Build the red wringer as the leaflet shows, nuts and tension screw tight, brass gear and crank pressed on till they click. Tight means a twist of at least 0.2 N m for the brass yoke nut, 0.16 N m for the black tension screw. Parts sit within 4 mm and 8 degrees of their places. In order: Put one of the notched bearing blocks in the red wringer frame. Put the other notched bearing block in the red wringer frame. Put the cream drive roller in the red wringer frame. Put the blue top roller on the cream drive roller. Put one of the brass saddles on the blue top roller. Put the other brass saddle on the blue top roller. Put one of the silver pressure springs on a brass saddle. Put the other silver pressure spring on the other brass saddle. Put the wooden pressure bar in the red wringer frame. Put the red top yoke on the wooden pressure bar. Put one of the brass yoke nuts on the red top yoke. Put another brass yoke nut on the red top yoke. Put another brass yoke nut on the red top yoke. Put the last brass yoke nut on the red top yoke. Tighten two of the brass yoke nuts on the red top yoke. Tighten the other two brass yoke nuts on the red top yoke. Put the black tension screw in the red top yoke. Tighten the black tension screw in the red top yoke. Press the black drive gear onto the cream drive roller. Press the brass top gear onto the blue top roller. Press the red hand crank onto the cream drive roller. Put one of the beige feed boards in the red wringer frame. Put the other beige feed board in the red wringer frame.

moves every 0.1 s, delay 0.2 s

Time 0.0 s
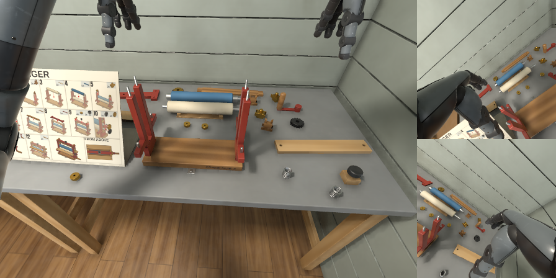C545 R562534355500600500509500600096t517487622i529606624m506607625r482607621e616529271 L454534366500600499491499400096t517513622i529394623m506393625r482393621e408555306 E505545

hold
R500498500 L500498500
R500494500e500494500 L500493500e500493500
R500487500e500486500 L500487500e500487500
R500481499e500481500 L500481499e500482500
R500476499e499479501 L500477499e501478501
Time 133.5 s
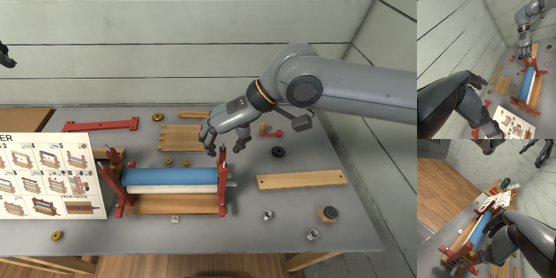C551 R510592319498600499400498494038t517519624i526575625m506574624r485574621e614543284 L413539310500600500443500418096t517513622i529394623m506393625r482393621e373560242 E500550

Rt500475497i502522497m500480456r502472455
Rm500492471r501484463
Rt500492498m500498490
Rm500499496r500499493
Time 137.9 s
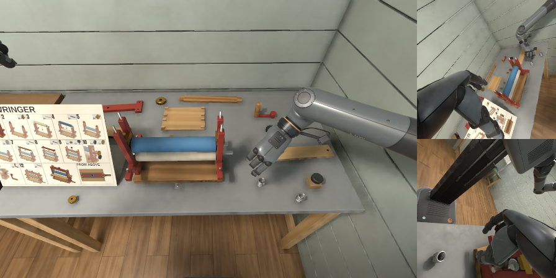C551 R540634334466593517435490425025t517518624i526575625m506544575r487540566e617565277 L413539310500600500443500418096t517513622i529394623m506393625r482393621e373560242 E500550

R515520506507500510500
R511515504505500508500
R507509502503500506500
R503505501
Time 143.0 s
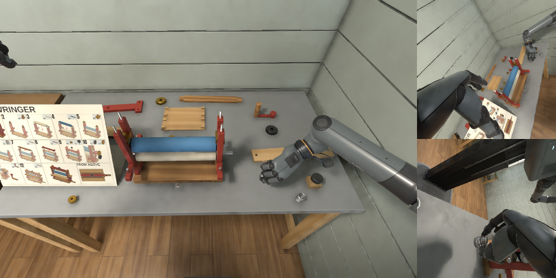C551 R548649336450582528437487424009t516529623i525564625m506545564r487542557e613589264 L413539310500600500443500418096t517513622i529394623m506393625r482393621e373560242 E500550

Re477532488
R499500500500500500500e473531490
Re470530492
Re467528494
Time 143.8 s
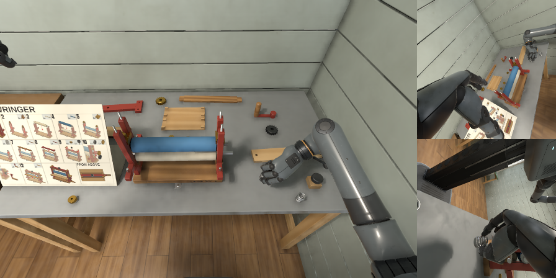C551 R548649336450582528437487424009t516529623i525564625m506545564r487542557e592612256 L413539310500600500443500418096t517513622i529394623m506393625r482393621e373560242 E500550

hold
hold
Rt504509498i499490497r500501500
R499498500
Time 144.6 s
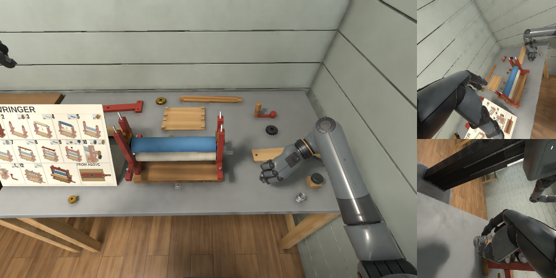C551 R548646336450582529435488425010t518528623i525564625m506545564r486543557e589614256 L413539310500600500443500418096t517513622i529394623m506393625r482393621e374560242 E500550

R500458500500504500500e532479500
R499453500500505501500e528479501
R500450500500505501500
R500449500500505501500
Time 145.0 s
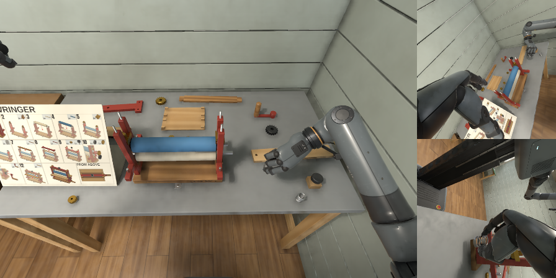C551 R548631336453582532431488428010t518528623i525564625m506545564r486543557e598608256 L413539310500600500443500418096t517513622i529394623m506393625r482393621e373560242 E500550

R499449500499505501500t501510498
R498449500499506501500
R497449501500507501500
R494450503500508501500
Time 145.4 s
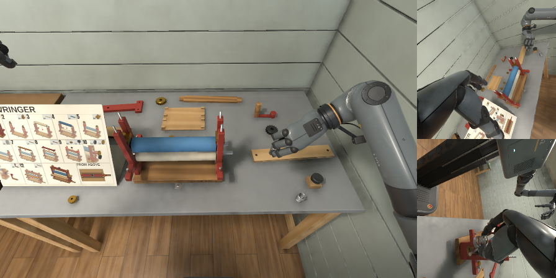C551 R548606336455582535425487435010t517528623i525564625m506545564r486543557e605601259 L413539310500600500443500418096t517513622i529394623m506393625r482393621e373560242 E500550

R488453504500510501500
R482458507500513501500
R476471510500516501500
R471485511500517501500
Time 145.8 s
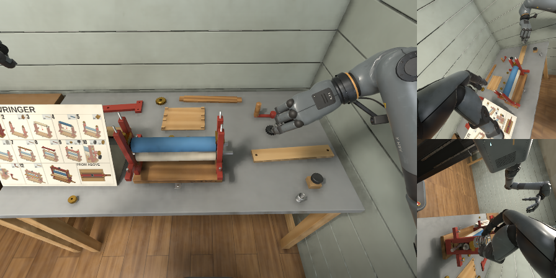C551 R543585338461582542416486448010t517528623i525564625m506545564r486543557e606597265 L413539310500600500443500418096t517513622i529394623m506393625r482393621e373560242 E500550

R469495512500517501500
R468500513500518501500
R467501513500518501500e485508511
R467501513500517501500e482508513
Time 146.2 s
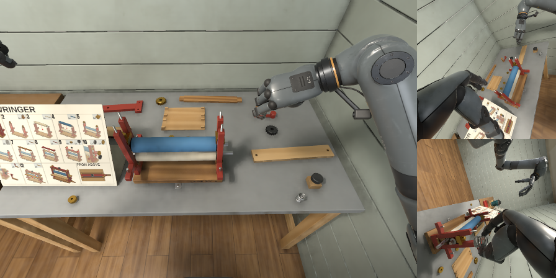C551 R532581343471582549406485469010t517528623i525564625m506545564r486543557e604596269 L413539310500600500443500418096t517513622i529394623m506393625r482393621e373560242 E500550

R467501513500517500500e484504514
R468504512500518500500
R470512511501517501500
R475521509501515501500
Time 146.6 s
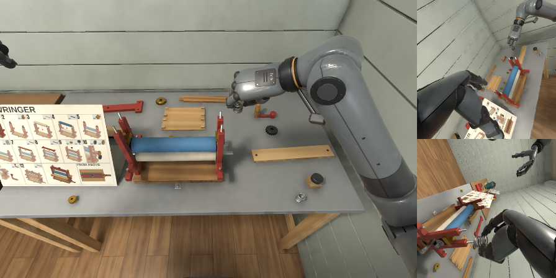C551 R516582349487583554401485499010t517529623i525564625m506545564r486543557e596598276 L413539310500600500443500418096t517513622i529394623m506393625r482393621e373560242 E500550

R485528505501510500500
R495530502500506500500
R500526500500503500500
R500518499501502500500
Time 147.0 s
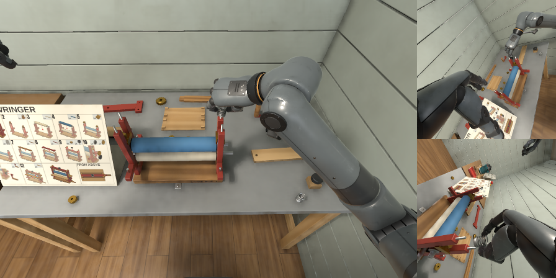C551 R509592352495583556403484515010t517529623i525564625m506545564r486543557e592603274 L413539310500600500443500418096t517513622i529394623m506393625r482393621e374560242 E500550

hold
R500503500
hold
R500500500
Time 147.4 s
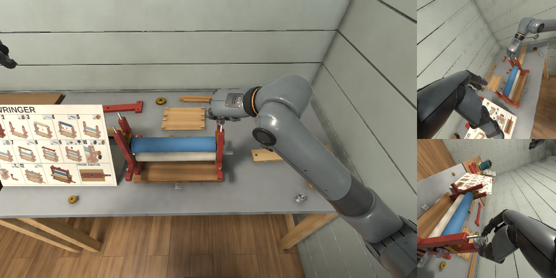C551 R509597352496582557403483517010t517529623i525564625m506545564r486543557e592605272 L413539310500600500443500418096t517513622i529394623m506393625r482393621e373560242 E500550

R500500500500500499500
R500503500500500498500
R500507500500500497500
R500513500
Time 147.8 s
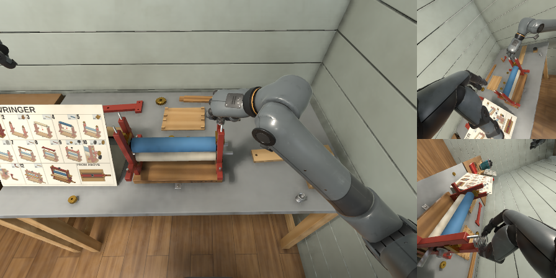C551 R509598352497582557403485517010t517529623i525564625m506545564r486543557e592605272 L413539310500600500443500418096t517513622i529394623m506393625r482393621e373560242 E500550

R500518500500500499500
R501519500
R501516500
R500513500
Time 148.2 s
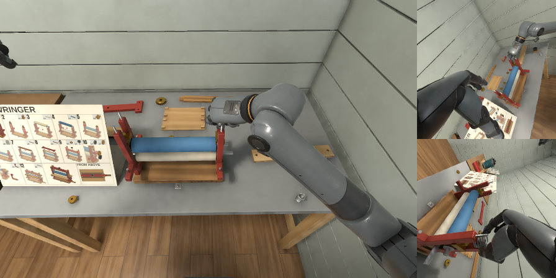C551 R509604352499582557402487517010t517529623i525564625m506545564r486543557e592606270 L413539310500600500443500418096t517513622i529394623m506393625r482393621e373560242 E500550

R500510500
R500509499
R500508500
R500507500
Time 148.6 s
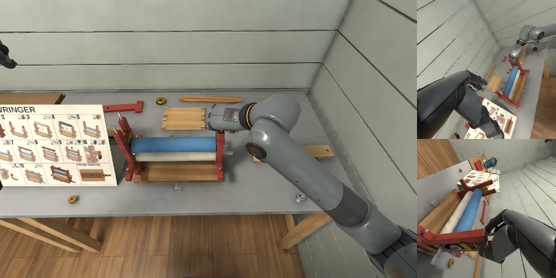C551 R509609352499582557402487517010t517529623i525564625m506545564r486543557e592607267 L413539310500600500443500418096t517513622i529394623m506393625r482393621e373560242 E500550

R500506500t502507498i500493498
R500504499t501502500i500498500
Rt500499500i500501500
Rt500499500i500501500
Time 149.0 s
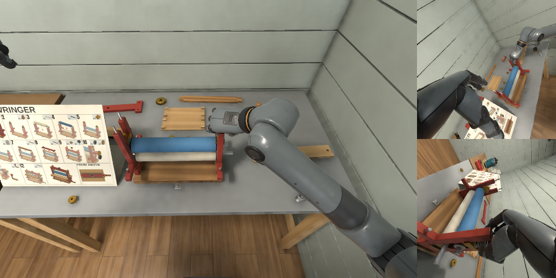C551 R509612352499583556402487517010t517528623i525564625m506545564r486543557e592608266 L413539310500600500443500418096t517513622i529394623m506393625r482393621e373560242 E500550

Rt500498500i500502500
Rt500498500i500502500
Rt500494500i500506500m500500502r500499502
Rm500500505r500499505
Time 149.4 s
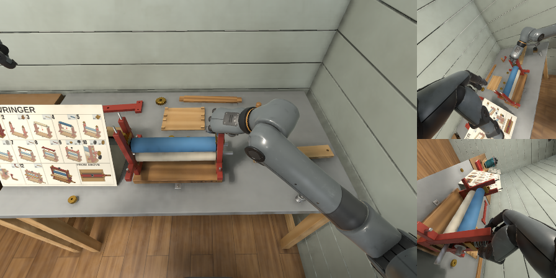C551 R510612352499583556402487517013t516526624i525566625m506545564r486543557e592608266 L413539310500600500443500418096t517513622i529394623m506393625r482393621e373560242 E500550

Rm500499506r500499505
Rm500500510r500499505
Rm500500509r500499505
Rm500500506r500499504
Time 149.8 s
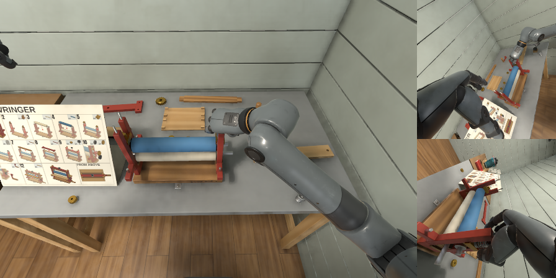C551 R509612352499583556402487517020t516521624i526572625m506544569r487542561e593608266 L413539310500600500443500418096t517513622i529394623m506393625r482393621e373560242 E500550

Rm500500501r500499503
hold
R500500500
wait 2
R500493500
R500484500e498498508
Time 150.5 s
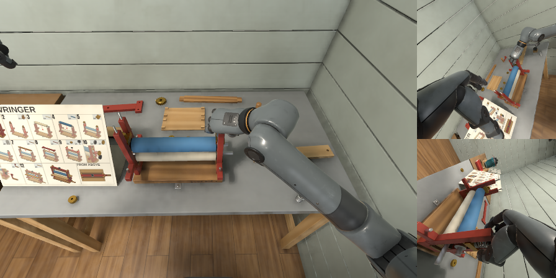C551 R509612352499582557402487517021t516521624i526572625m506544575r487540566e592608266 L413539310500600500443500418096t517513622i529394623m506393625r482393621e373560242 E500550

R500475500e498496512
R500468501t500498500i500502500e498492516
R500460500t500497500i500503500e498488521
R502455501e498486524
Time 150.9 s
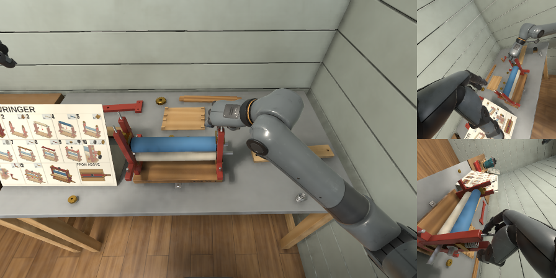C551 R509602352499582557402487517021t516520624i526572625m506544575r487540566e592605270 L413539310500600500443500418096t517513622i529394623m506393625r482393621e373560242 E500550

R512459504
R523466508t501499500
R536479512
R545491514
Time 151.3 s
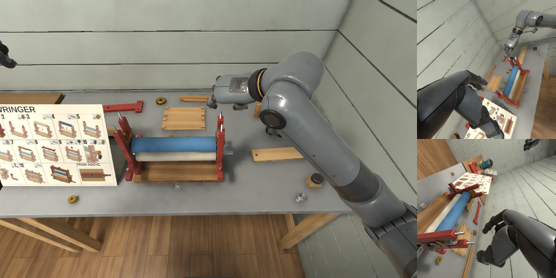C551 R515584354499582557402487517025t516518624i526575625m506544575r487540566e594599278 L413539310500600500443500418096t517513622i529394623m506393625r482393621e374560242 E500550

R549497515e516496487
R549498514e514497487
R549500511e515497486
R549500506e515497484
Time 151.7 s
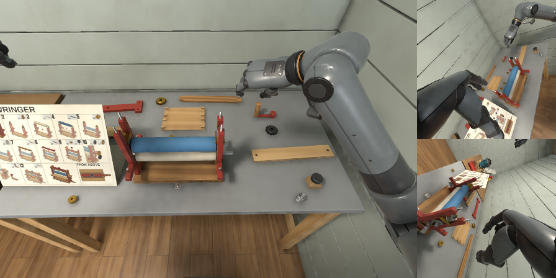C551 R532582360499582557402487517025t517518624i526575625m506544575r487540566e599597275 L413539310500600500443500418096t517513622i529394623m506393625r482393621e373560242 E500550

R549499496e514499479
R548500487
R544500476
R538500468
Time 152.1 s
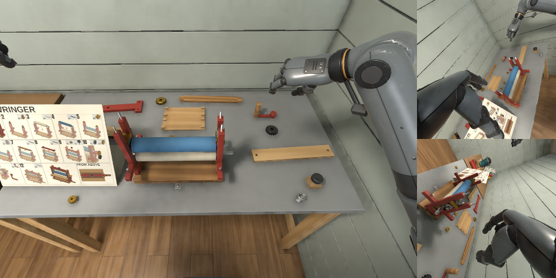C551 R554581360499582557402487517025t517518624i526575625m506544575r487540566e605596267 L413539310500600500443500418096t517513622i529394623m506393625r482393621e373560242 E500550

R532500462
R528500459
R524501458500500500500
R522501459e494511465
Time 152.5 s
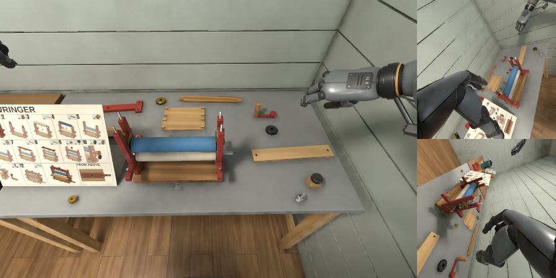C551 R570581346499582557402487517025t517518624i526575625m506544575r487540566e610598252 L413539310500600500443500418096t517513622i529394623m506393625r482393621e373560242 E500550

R519500464e493510472
R516500471e494506478
R511501479e495504484
R507501485
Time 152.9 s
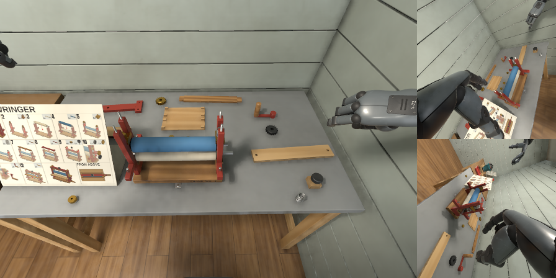C550 R581581328499581558402487516025t517518624i526575625m506544575r487540566e607603234 L413539310500600500443500418096t517513622i529394623m506393625r482393621e373560242 E500550

R504500493
R501500498
hold
hold
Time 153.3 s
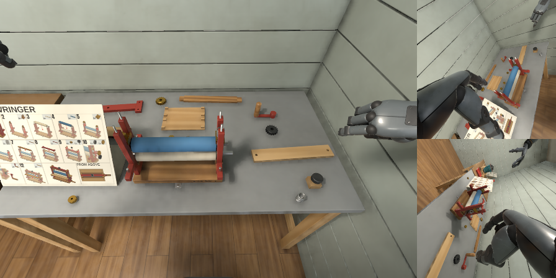C551 R583581324499582558402487516025t517518624i526575625m506544575r487540566e606604231 L413539310500600500443500418096t517513622i529394623m506393625r482393621e373560242 E500550

R500502500 L500502500
R500508500e500508500 L500508500e500508500
R500516500e500517501 L500516500e500516500
R500523500e499522499 L500522500e500522500
R500526501e498522497 L500526500e501525499
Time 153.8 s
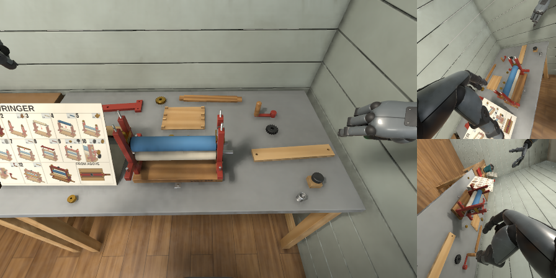C550 R583582324499582557402487517025t517518624i526575625m506544575r487540566e606603231 L413539310500600500443500418096t517513622i529394623m506393625r482393621e373560242 E500550

R500524500e499521498 L500524500e500524499
R500521500e500521500 L500521500e500521500
R500520500e500520501 L500520500e500520500
R500518500e501519501 L500518500e500518501
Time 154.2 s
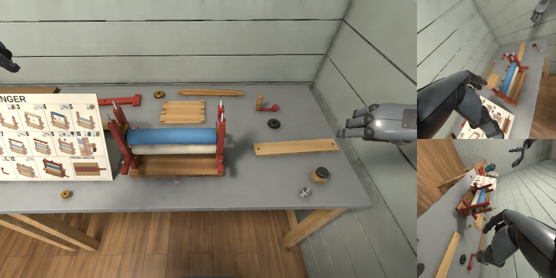C551 R583583324499582558402487517025t517518624i526575625m506544575r487540566e606604230 L413541310500600500443500418096t517513622i529394623m506393625r482393621e374562242 E500550

R500512500e503517504 L500512500e499513502
hold
hold
hold
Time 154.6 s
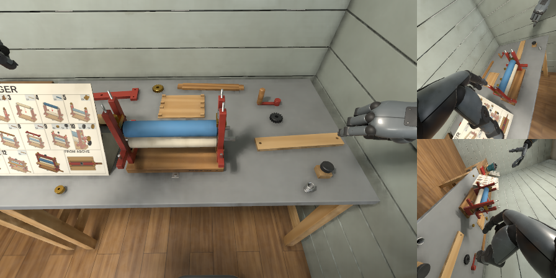C551 R583581324499582558402487516025t517518624i526575625m506544575r487540566e607604231 L413539310500600500443500418096t517513622i529394623m506393625r482393621e373560242 E500551

hold
hold
R500508500
R500517500
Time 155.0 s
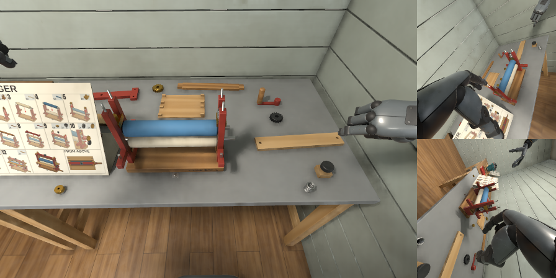C551 R583581324499582558402487517025t517518624i526575625m506544575r487540566e607604231 L413539310500600500443500418096t517513622i529394623m506393625r482393621e373560242 E500550

R500524500
R500531499
R500539499
R500545500
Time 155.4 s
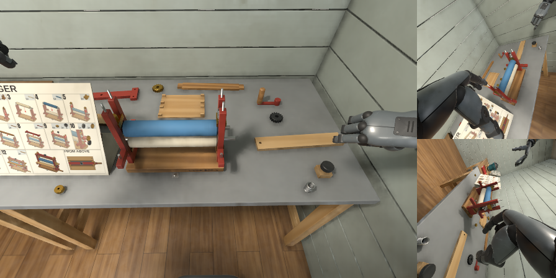C551 R583592324499582558402487517025t517518624i526575625m506544575r487540566e602607225 L413539310500600500443500418096t517513622i529394623m506393625r482393621e373560242 E500550

R499547500
R499546500500500499500
R500540500
R500532499
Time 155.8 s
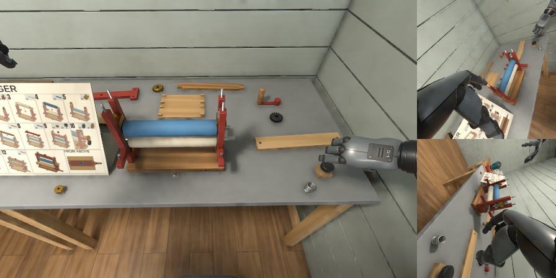C551 R582612324499582558402487517025t517518624i526575625m506544575r487540566e595610216 L413539310500600500443500418096t517513622i529394623m506393625r482393621e373560242 E500550

R500524499
R500517500
R500509500
hold
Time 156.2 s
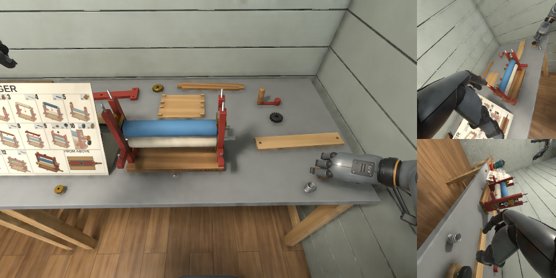C551 R583623324499582558402487516025t517518624i526575625m506544575r487540566e592611213 L413539310500600500443500418096t517513622i529394623m506393625r482393621e373560242 E500550

hold
hold
R498506499
R497513498
R496519497e490504494
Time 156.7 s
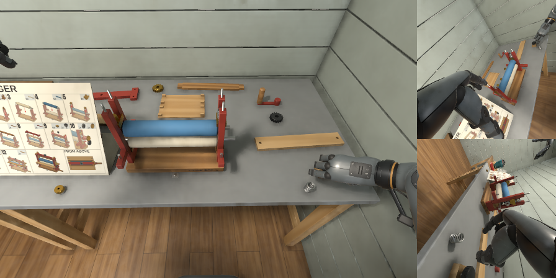C551 R582624324499582558402487517025t517518624i526575625m506544575r487540566e591611213 L413539310500600500443500418096t517513622i529394623m506393625r482393621e373560242 E500550

R495522496
R496521497
R498518498
R498517499
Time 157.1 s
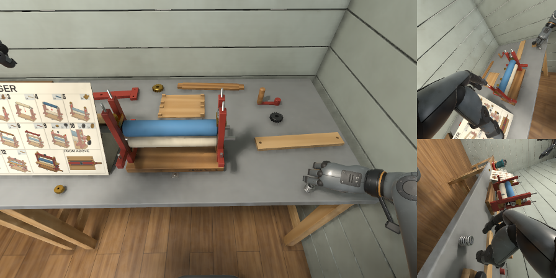C551 R581633323499582558402487517025t517518624i526575625m506544575r487540566e588612210 L413539310500600500443500418096t517513622i529394623m506393625r482393621e373560242 E500550

R499516499
R500514499
R500512499
hold
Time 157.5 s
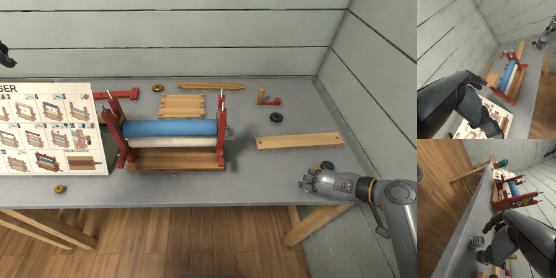C551 R580641322499582558402487517025t517518624i526575625m506544575r487540566e585612208 L413539310500600500443500418096t517513622i529394623m506393625r482393621e373560242 E500550

R500502500
hold
Rt500506500i500494500
Rt500511500i499489500
Rt500512500i499488500
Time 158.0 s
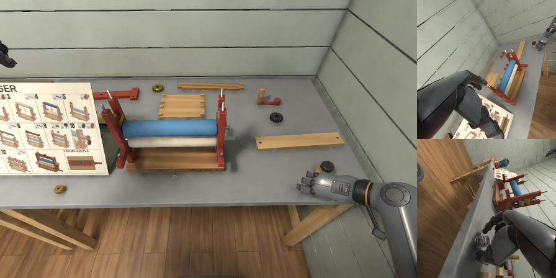C551 R580642322499582558402487517025t517518624i526575625m506544575r487540566e585612208 L413539310500600500443500418096t517513622i529394623m506393625r482393621e373560242 E500550

Rt500502500i500498500
Rt500504499i500495498m500500498r500500499
Rt500507498i499491497m500500497r500500497
Rt501511498i499488497
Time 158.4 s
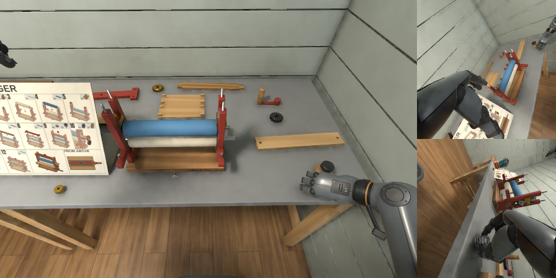C551 R580642322499582558402487517011t517527624i525565625m506544575r487540566e585612208 L413539310500600500443500418096t517513622i529394623m506393625r482393621e373560242 E500550

Rt501510498i499490498m500500497r500500497
Rm500500497r500500497
Rm500500497
R500497500i499491497m500500497r500500497
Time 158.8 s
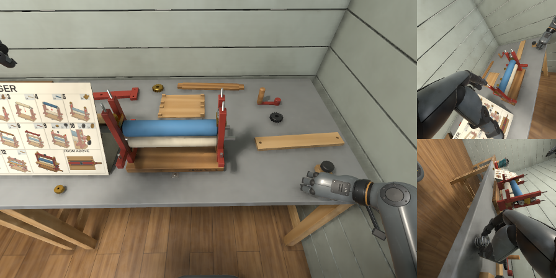C551 R580642322499582558402487517009t516528623i525563625m506544572r487540563e585612208 L413539310500600500443500418096t517513622i529394623m506393625r482393621e373560242 E500550

R500493500
R500489500m500500497r500500497
R500486500
R500484500m500500497r500501498
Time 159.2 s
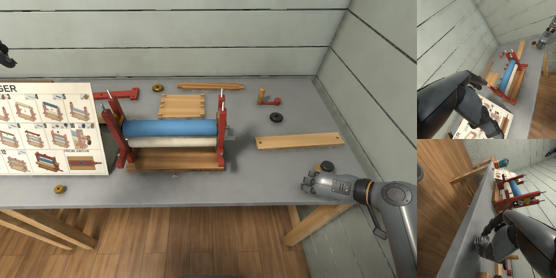C551 R580640322499582558402487517009t516528623i525563625m506544568r487540560e586612208 L413539310500600500443500418096t517513622i529394623m506393625r482393621e373560242 E500550

R500482500
R500482501t503510497m500500497
R500486500m500501498r500501499e501501504
R500491500
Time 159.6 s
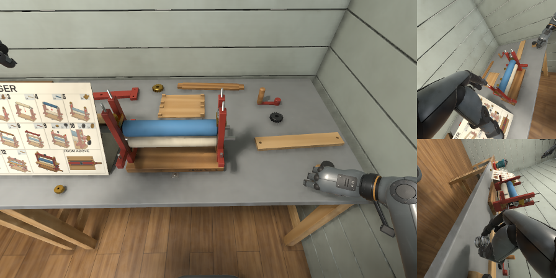C551 R580634322499582558402487517009t516528623i525563625m506544565r487541558e587611209 L413539310500600500443500418096t517513622i529394623m506393625r482393621e373560242 E500550

hold
hold
hold
R499493505498498499500
